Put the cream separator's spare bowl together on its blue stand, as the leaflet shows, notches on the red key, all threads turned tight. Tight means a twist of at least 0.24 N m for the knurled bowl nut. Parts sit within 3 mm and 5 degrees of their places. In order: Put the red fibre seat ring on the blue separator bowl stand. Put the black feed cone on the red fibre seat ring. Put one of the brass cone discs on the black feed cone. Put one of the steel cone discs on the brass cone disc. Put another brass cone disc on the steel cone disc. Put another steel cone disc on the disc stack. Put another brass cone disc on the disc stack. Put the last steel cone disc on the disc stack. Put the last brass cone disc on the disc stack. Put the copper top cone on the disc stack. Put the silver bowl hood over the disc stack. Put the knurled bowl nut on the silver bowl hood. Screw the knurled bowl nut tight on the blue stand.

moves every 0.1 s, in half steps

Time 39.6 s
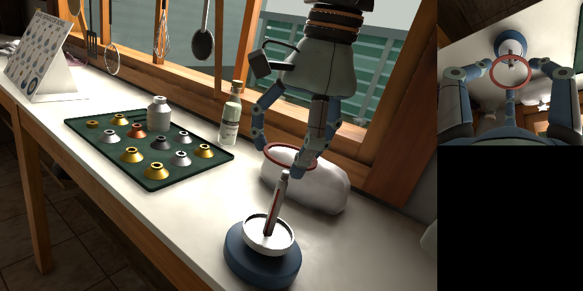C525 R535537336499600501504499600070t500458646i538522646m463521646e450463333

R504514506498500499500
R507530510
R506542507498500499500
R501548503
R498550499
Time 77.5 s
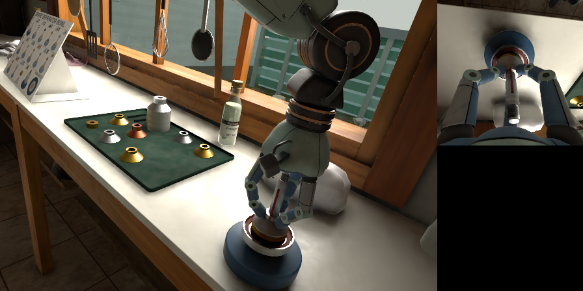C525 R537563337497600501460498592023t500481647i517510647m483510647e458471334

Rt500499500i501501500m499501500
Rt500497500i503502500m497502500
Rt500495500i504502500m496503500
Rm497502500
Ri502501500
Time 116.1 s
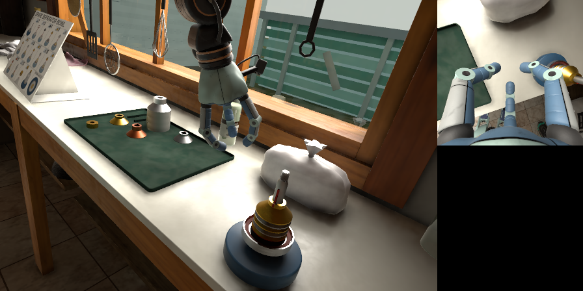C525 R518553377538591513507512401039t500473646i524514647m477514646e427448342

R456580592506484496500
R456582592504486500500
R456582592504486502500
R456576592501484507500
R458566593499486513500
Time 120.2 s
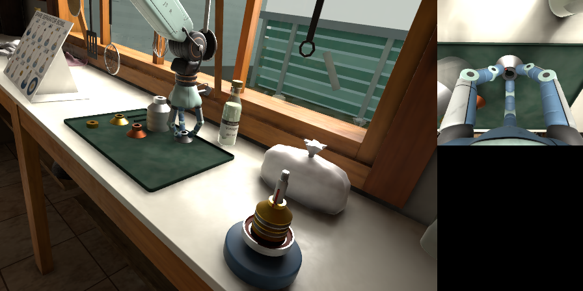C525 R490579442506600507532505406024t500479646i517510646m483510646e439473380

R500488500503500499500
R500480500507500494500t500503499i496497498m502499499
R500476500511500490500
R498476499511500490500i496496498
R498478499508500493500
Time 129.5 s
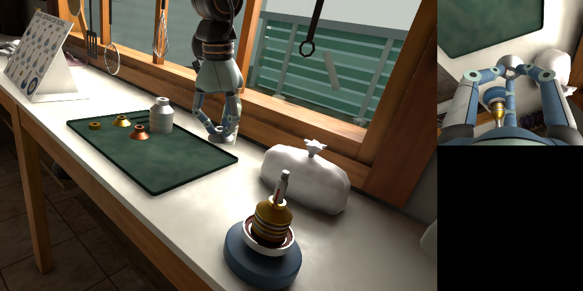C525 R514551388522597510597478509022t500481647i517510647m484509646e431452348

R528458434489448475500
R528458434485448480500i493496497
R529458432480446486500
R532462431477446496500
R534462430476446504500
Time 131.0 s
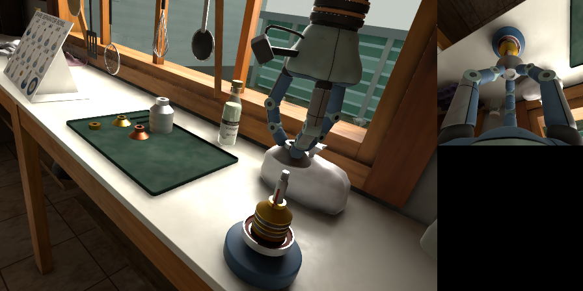C525 R537534337500600502511498599022t500481647i517510647m484509646e451463333

R498516499t500504498i496497498m504498498
R500508500
hold
R500502500
hold
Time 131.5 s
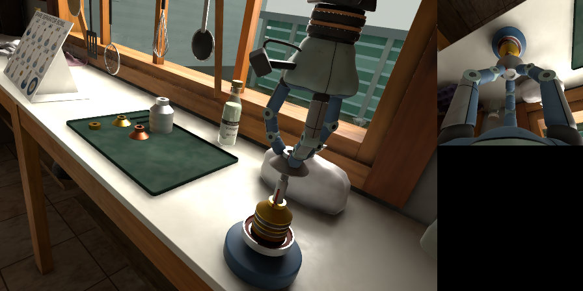C525 R537536337500600502511498599023t500481647i517510647m484510646e451464333

hold
hold
R500512500
R498526499502500501500
R498530499
R499530497
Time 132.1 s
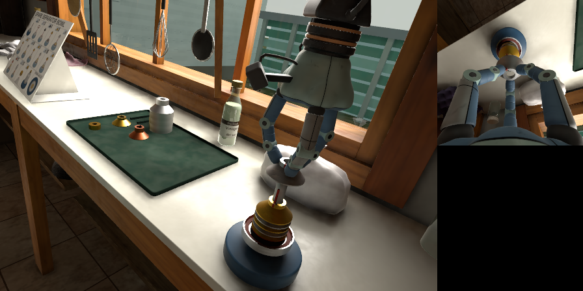C525 R537541337500600503511497599023t500481647i517510647m484510646e452464333

R500530500
R500528500
R500528500
R498530499
R500530500
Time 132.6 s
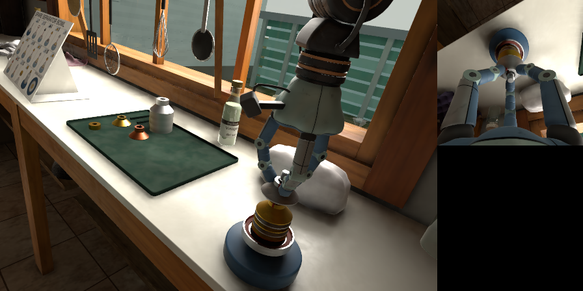C525 R537549337500600503511497599023t500481647i517510647m484510646e453466333

R500528500
R500524500
R500518500
R500510500
R500506500
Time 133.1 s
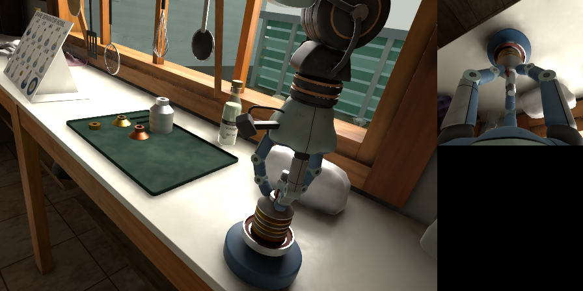C525 R537555337500600503511497599023t500481647i517510647m484510646e454467333

hold
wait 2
Rt500502499i498498499m502498499
Rt500499500i499500500m501500500
Rt500498500i502501500m498501500
Rt500496500i504502500m496502500
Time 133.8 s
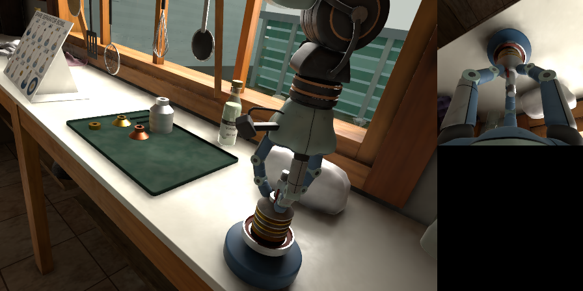C525 R537555337500600503511497599025t500480647i518511647m483510647e455467333

Rm496502500
Rt500497500
hold
hold
R500490500t500497500i503501500m497502500
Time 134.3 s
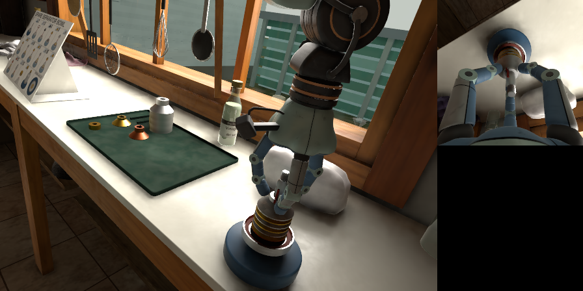C525 R537555337500600503511497599033t500475647i521512647m479512647e455467333

R500474500t500497500
R500448500
R500420500
R489410515499498497500
R470420537500496491500
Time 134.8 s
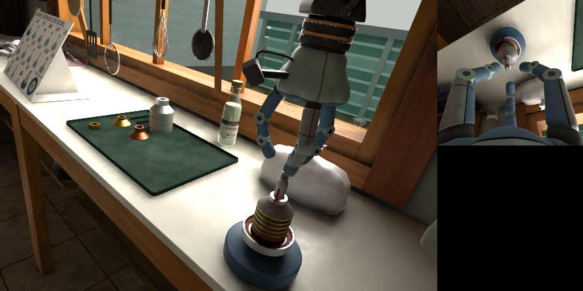C525 R535537339502600503510497599039t500473647i524513647m476514647e450463333

R447444564501494478500
R426476585503492469500
R417500596506492463500
R415512600508490462500
R415516600510490469500
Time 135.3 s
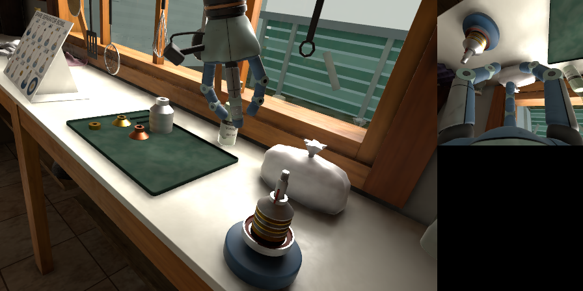C525 R517533361530595508501492600039t500473647i524513647m476514647e420445337

R416518598511490481500
R417522601510488492500
R420522598509486500500
R419524600508486506500
R419524600507488508500
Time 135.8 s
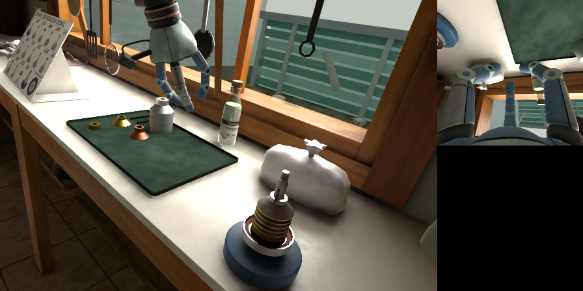C525 R492540391535591520488483598039t500473647i524513647m476514647e407441337

R422526599507488508500
R419528600507488508500
R420530598506488507500
R421532600506486507500
R422532599502488510500
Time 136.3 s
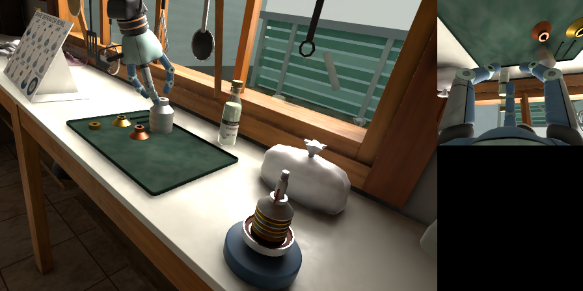C525 R470547418528592529478477595039t500473647i524513647m476514647e408442343

R421536600495488515500
R423538601486488520500
R425542602478488525500
R428546599471490526500
R431550594468490523500
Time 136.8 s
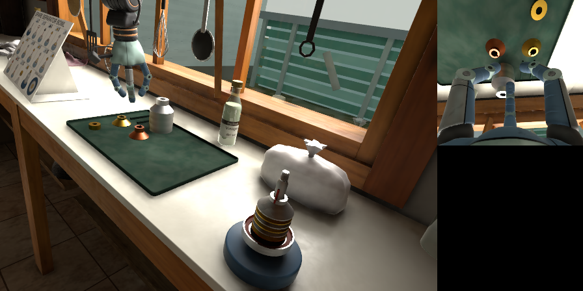C525 R448558445507599512472491596039t500473647i524513647m476514647e415451366

R443556577475492517500
R457560555484496510500
R474554532491498505500
R489542515
R498526504
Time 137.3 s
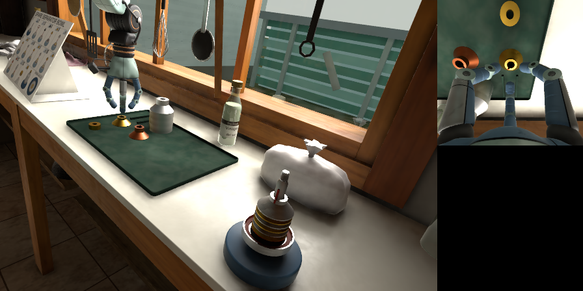C525 R440571456500600500470501595039t500473647i524513647m476514647e417464386

R500514500
R500506500
hold
hold
hold
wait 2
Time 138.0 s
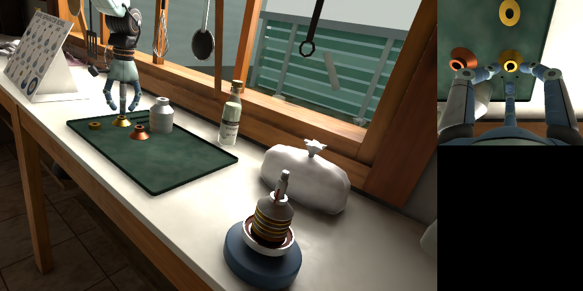C525 R440573456500600500470500595039t500473647i524513647m476514647e417464386

R498514499
R496528498500498500500
R496532498
R499528497
R501516498
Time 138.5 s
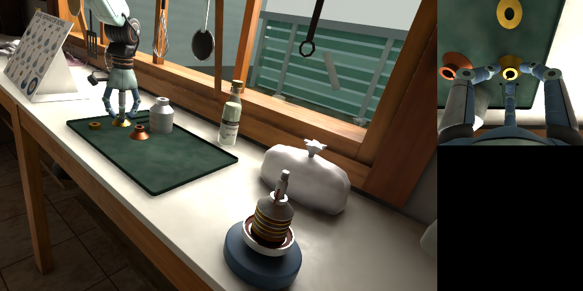C525 R439580455500600500469500595039t500473647i524513647m476514647e418467388

R500506500
hold
Rt500505500i495497500m504497500
hold
Rt500505500i495497500m505497500
Rt500505500i495497500m505497500
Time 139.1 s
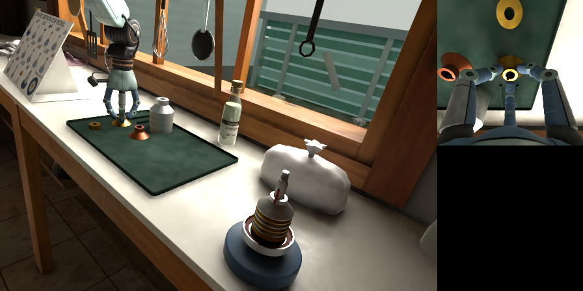C525 R439580455500600500469500595029t500478647i520511647m480511647e418467389

Rt500505500i495497500m505498500
Rt500505500i494497500m505497500
Rt500503499i495498498m504498498
Rt500506497i491495495m508495495
hold
R500500500i492496496
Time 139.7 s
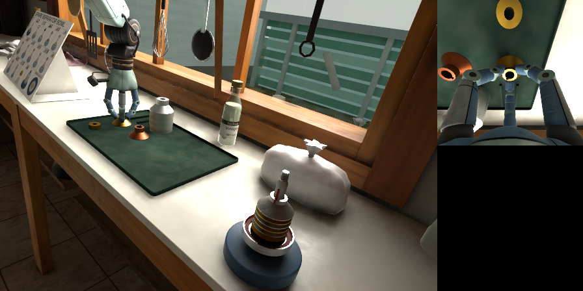C525 R439580455500600500469500595023t500481647i517509647m483509646e418467388

R500496500
R500492500
R500484500
R500476500
R500474500
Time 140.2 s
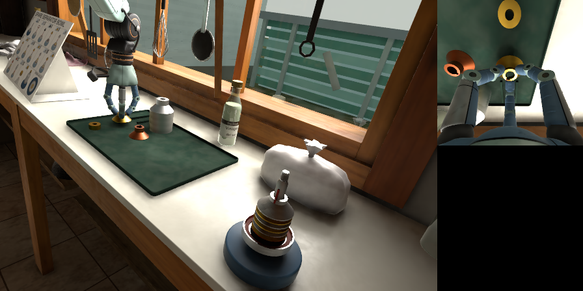C525 R439575455500600500469500595022t500481647i516510647m483509646e418465387

R500476500
R500484500
hold
hold
hold
R501484498
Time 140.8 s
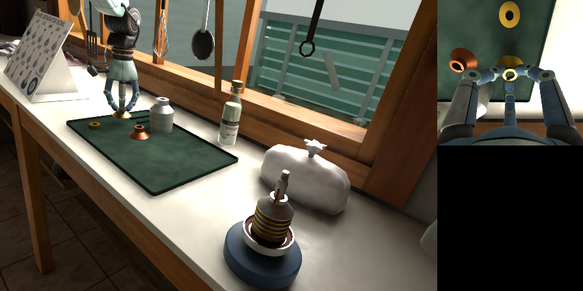C525 R439573455500600500469500595022t500481647i516510647m483509646e417464386

R506464492503504499500
R520444476509512495500
R532434458516520494500
R545436439523532493500
R558446425527544488500
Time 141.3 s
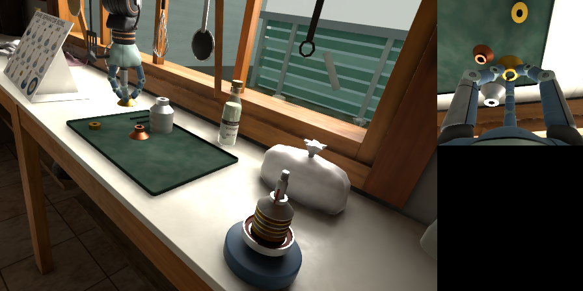C525 R446559447505599512484489598022t500481647i516510647m483509646e415453371

R563454421530552487500
R562460418531552490500
R564464417527552493500
R568466414521554497500
R572466410514558502500
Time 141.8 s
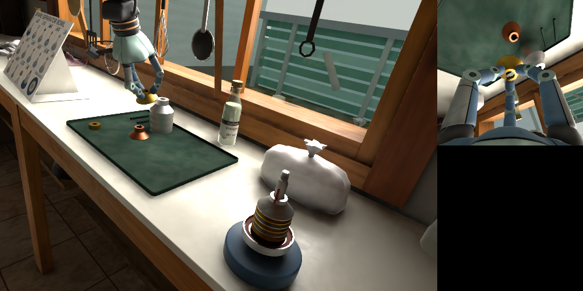C525 R464548425524592530530463588022t500481647i516510647m483509646e409442346

R577464408511560505500
R576466410509558509500
R578468406507560508500
R578472406507560508500
R578474406510560507500i493495496
